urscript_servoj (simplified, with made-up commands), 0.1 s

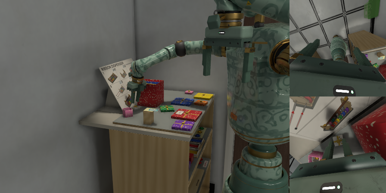R joints 93 55 -102 80 102 -85 106, 559 -422 67, 13 -17 -98, -79 -61 0, 28. L joints 143 72 -104 110 -126 146 -168, 379 379 368, 1 0 -100, 50 -86 0, 110. Torso joints 317. Base. Camera 664 1003 502, -11 -95 -28, -99 12 -3
right: servoj([1.6228, 0.9604, -1.7843, 1.4048, 1.7758, -1.4796, 1.8574])
right: rq_move(190)
left: servoj([2.4951, 1.2587, -1.8200, 1.9234, -2.1926, 2.5503, -2.9263])
left: rq_move(0)
set_torso([0.317])
set_base([0.000, 0.000, 0.0000])

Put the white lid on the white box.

right: servoj([1.6177, 0.9577, -1.7849, 1.4036, 1.7706, -1.4734, 1.8593])
